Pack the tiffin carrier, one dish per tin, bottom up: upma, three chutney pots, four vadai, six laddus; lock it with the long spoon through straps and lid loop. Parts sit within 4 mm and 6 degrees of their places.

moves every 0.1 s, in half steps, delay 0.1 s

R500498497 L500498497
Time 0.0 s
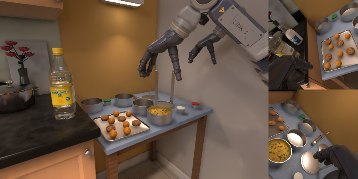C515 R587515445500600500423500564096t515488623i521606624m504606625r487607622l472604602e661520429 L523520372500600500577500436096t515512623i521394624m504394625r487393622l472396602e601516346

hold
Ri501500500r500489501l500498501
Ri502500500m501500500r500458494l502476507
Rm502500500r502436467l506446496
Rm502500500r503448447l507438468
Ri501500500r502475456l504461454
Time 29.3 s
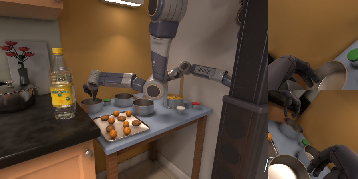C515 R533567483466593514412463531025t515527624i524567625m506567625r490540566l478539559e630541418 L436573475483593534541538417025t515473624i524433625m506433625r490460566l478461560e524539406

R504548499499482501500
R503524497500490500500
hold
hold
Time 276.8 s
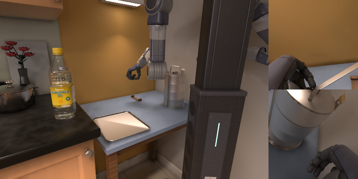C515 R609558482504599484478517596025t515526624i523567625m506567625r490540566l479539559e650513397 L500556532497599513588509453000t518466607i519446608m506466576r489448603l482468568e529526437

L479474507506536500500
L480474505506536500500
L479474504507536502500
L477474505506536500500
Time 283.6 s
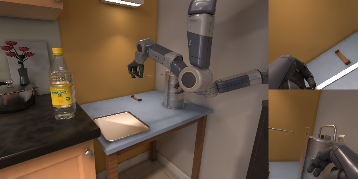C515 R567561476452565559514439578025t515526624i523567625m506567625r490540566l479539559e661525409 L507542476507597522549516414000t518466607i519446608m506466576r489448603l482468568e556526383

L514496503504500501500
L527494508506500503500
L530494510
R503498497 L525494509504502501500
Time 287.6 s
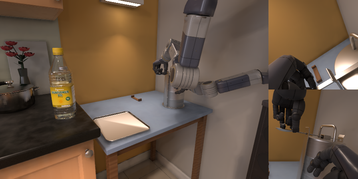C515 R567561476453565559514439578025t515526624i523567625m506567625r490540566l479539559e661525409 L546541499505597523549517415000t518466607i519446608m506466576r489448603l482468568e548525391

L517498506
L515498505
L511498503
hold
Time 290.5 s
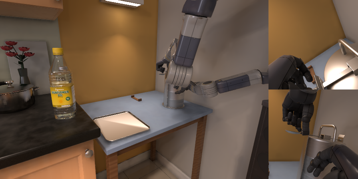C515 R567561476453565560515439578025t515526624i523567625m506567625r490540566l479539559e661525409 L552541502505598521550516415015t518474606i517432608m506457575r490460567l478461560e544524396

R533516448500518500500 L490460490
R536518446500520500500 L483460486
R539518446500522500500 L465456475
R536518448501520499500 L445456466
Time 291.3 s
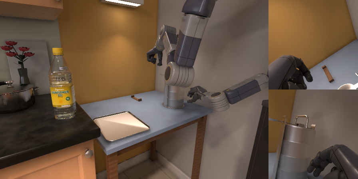C515 R581569456470565570534439571025t515526624i523567625m506567625r490540566l479539559e660525406 L533524491505598521550516415015t518474606i517432608m506457575r490460567l478461560e544524394

L447480465
L462488475
L482494487
L497496494
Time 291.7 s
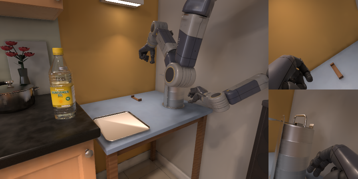C515 R582569456471565570535439571025t515526624i523567625m506567625r490540566l479539559e659525407 L523521484505598521550516415015t517474606i517432608m506457575r490460567l478461560e544524391

hold
hold
hold
hold
R500500497
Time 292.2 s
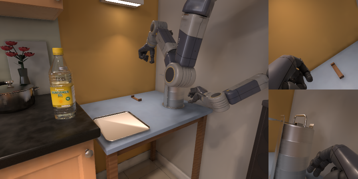C515 R582569456471565570535439571025t515526624i523567625m506567625r490540566l479539559e659525407 L523521484505598521550516415015t518474606i517432608m506457575r490460567l478461560e544524391

hold
R501500496
hold
hold
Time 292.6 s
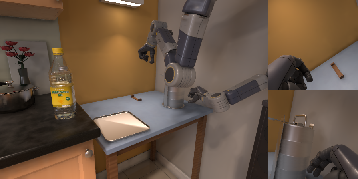C515 R581569456471565570535439571025t515526624i523567625m506567625r490540566l479539559e659525407 L523521484505598521550516415015t518474606i517432608m506457575r490460567l478461560e544524391

hold
hold
hold
hold
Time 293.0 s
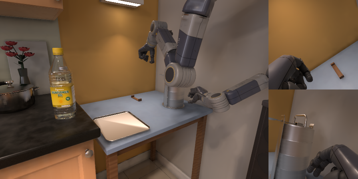C515 R581569456471565570535439571025t515526624i523567625m506567625r490540566l479539559e659525407 L523521484505598521550516415015t518474606i517432608m506457575r490460567l478461560e544524391

hold
hold
hold
hold
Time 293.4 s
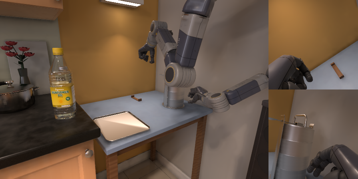C515 R581569456471565570535439571025t515526624i523567625m506567625r490540566l479539559e659525407 L523521484505598521550516415015t518474606i517432608m506457575r490460567l478461560e544524391

done
